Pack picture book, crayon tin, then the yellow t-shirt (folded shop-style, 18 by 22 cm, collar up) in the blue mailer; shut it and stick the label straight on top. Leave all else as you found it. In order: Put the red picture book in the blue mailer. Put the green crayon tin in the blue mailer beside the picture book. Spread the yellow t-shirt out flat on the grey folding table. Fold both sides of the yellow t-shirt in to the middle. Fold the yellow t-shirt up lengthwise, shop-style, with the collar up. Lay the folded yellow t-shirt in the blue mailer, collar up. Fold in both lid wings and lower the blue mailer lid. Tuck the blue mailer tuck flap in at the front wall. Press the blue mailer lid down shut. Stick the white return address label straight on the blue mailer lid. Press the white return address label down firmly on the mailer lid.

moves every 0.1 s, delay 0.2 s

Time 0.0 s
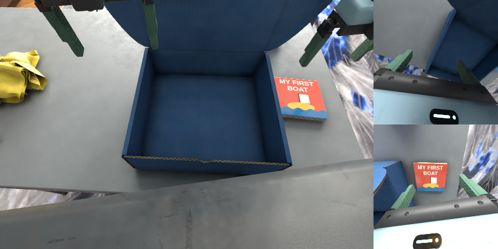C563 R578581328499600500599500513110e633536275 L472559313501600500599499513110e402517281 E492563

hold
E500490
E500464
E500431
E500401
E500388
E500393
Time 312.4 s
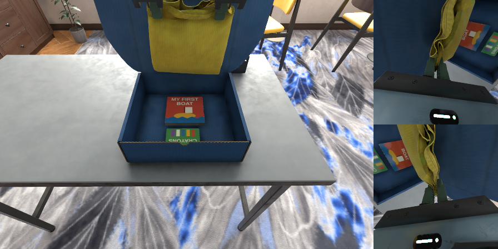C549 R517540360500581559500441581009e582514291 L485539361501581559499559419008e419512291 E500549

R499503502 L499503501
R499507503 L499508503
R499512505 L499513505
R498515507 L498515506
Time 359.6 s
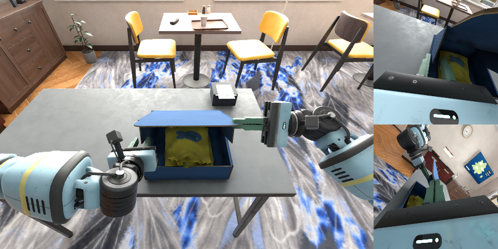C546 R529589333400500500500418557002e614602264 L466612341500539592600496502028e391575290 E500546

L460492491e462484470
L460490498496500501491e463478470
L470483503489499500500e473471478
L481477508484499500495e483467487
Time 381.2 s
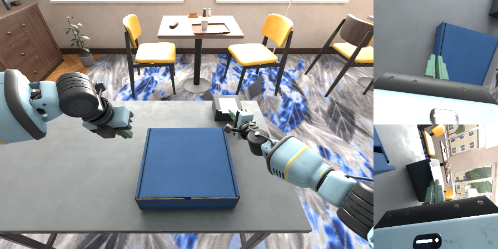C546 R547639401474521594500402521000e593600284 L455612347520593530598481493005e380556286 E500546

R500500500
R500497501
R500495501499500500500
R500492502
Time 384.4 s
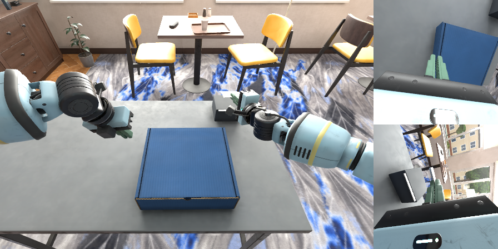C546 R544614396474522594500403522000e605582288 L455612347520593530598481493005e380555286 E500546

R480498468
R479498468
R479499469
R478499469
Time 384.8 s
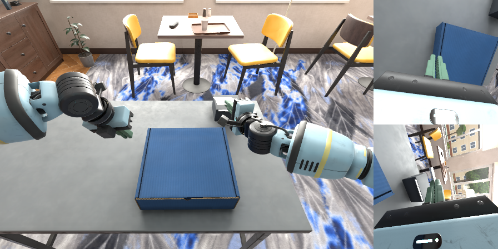C546 R535613382474522594500403522000e609581286 L455612346520593530598481493005e380555286 E500546

R478499469e497504500
R478499469
R478500469
R479502469
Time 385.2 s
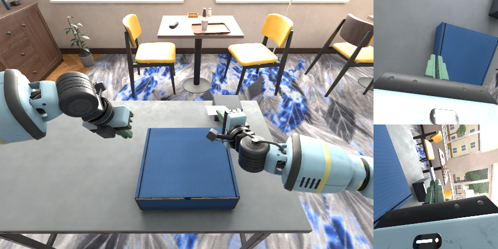C546 R526612369474521594500402522000e609584285 L455612347520593530598481493005e380555286 E500546

R478501468
R479501468e489509502
R478502468
R479502469
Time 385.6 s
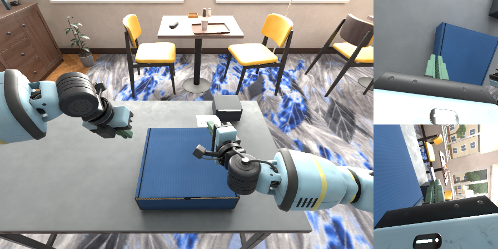C546 R516612355474522594500403522000e605589285 L455612347520593530598481493005e380555286 E500546

R480504468499500500500
R481503469
R481505467e483515499
R482507466e482515498
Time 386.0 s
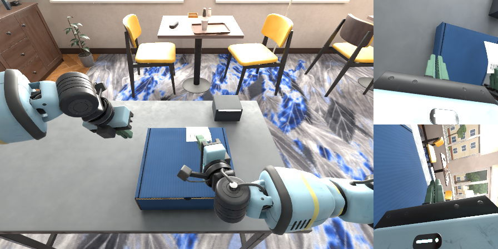C546 R507613341474522594500403523000e599594285 L455612347520593530598481493005e380555286 E500546

R485509470
R490511476
R495511485
R498511492
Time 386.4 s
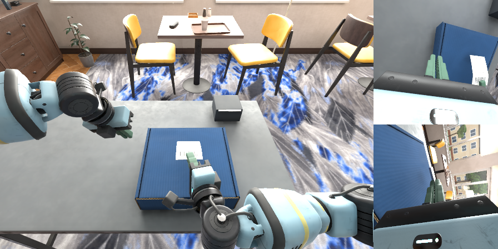C546 R500616327474522594500403523000e592601284 L455612347520593530598481493005e380555286 E500546

R500507497
hold
hold
hold
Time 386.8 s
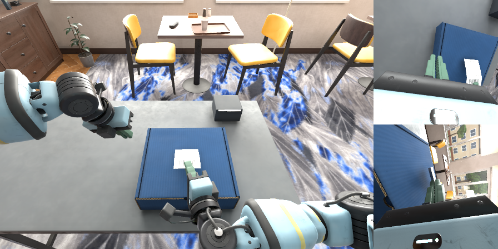C546 R500620324474522594500403523000e590604282 L455612347520593530598481493005e380555286 E500546

R500499502 L504500501499500501500
R500498503499500500500 L508500502497500501505
R500498504498500500500 L513500503496499502500
R500498505498500500500 L517501503495499502506
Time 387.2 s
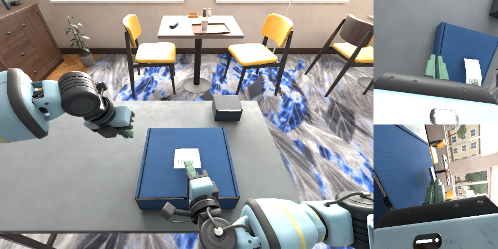C546 R500620324474522594500403523000e590604282 L456612347520594529598482493005e381555287 E500546

R500498505497500500500 L519501503495499502500
R500499506497500500500 L520500503494499503505
R500501507497500500500 L521500502494499503500
R501503506496500500500 L521500501494500503504
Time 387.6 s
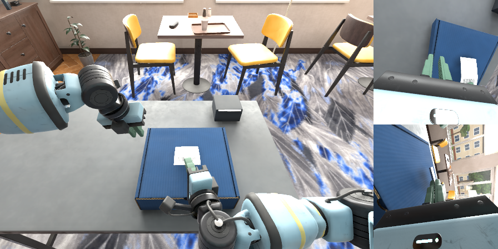C546 R499619326474526593500404527000e590603283 L463613348516596522599484496020e388555293 E500546

R500504503 L520501501495500503500
R500505500 L521501500495499502503
R500506498 L521502499496499502500e523497511
R500506497e500500501 L521503499497500503504
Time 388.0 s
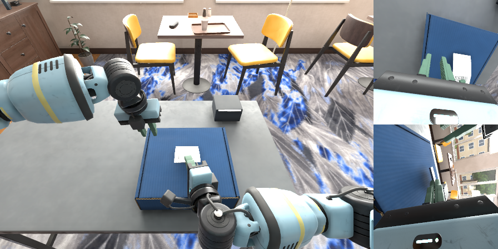C546 R500620328474529592500405530000e591602283 L472613348512598514599488498027e399555299 E500546

R500507496 L521504500497500503500
R500506497 L521505500497500503503
R500506497 L521506499497500502500
R500506497 L520507499497500502500
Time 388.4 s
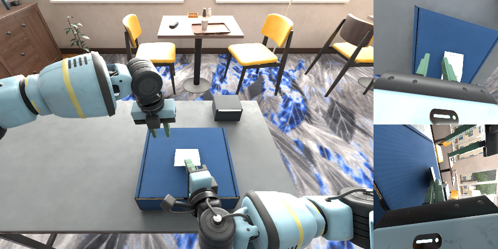C546 R500623327474529592500405530000e591603283 L482614348508599509600492499034e409554304 E500546

R500507497 L519508500497500503500
R500506498501500500500 L518509500497499503503
R500506498 L517510499498499502500
R500506497501500500500 L516512499498499502500
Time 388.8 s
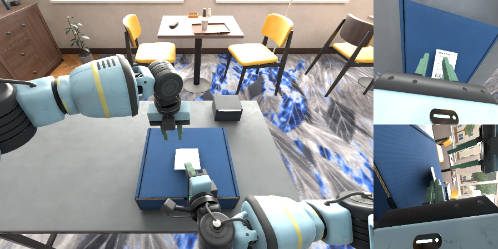C546 R500626326474529592500405530000e590604282 L491617348504600504600496499037e420556306 E500546

R500505498502500500500 L514513499
R500505499 L512513499499499501500
R499504499 L508510499499499501500
R500503499 L505507499
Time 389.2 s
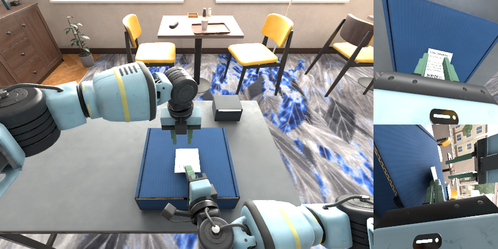C546 R500628325474527593500404528000e590606280 L497622347501600501600499501037e429559307 E500546

R500501499
L501501500
hold
hold
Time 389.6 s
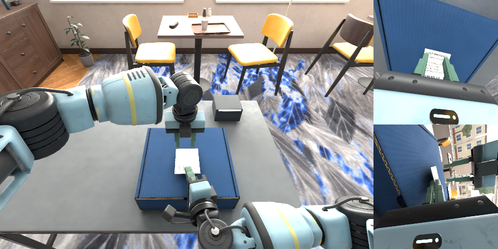C546 R500629325474527593500404528000e590606280 L499625347500600500600500502037e433561307 E500546

hold
hold
hold
L501499499
Le501496500
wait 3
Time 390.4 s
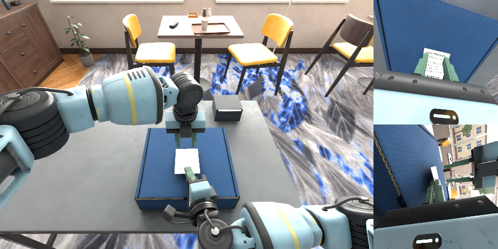C546 R500629325474527593500404528000e590606280 L499625346500600500600500502037e433560308 E500546

L500503498
L501505496
L502509495
L502511495
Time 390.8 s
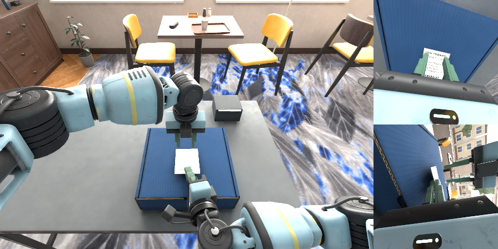C546 R500629325474527593500404528000e590606280 L500626346500600500600500502037e433560308 E500546

L501512496
L501511498
L500509499
L500506500
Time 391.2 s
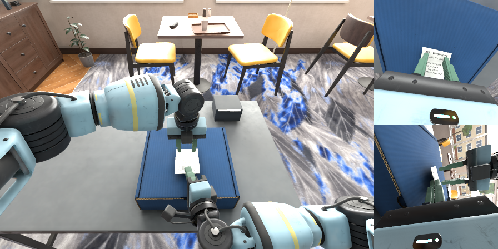C546 R500629325474527593500404528000e590606280 L500630344500600500600500502037e433563307 E500546

L500503500
hold
hold
L500501500
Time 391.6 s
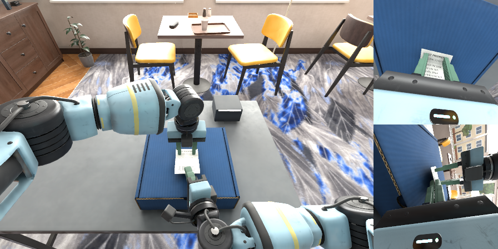C546 R500629325474527593500404528000e590606280 L500633344500600500600500502037e433564307 E500546

L500502500
L500502500
hold
hold
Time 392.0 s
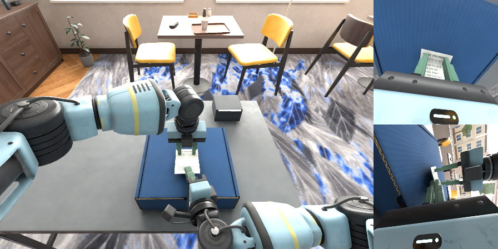C546 R500629325474527593500404528000e590606280 L500633344500600500600500502037e433565307 E500546

R500500500500500500510
R500499500500500500512
R500499498
R500499496
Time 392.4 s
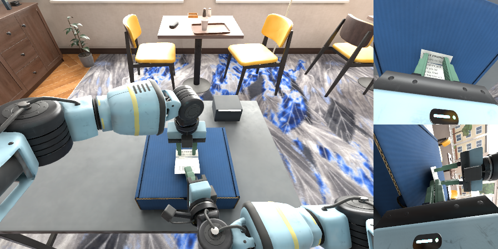C546 R500629325474527593500404528007e590606280 L500633344500600500600500502037e433565307 E500546

R501500492
R501499489
R502498487
R502497485
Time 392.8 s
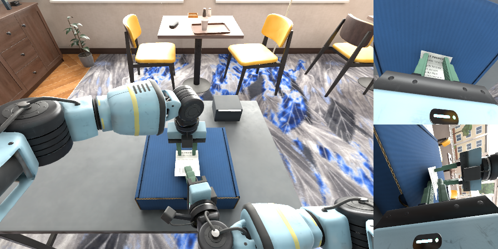C546 R500629323474527593500404528012e590607279 L500633344500600500600500502037e433565307 E500546

R503497485
R504497486e502501498
R503498491
hold
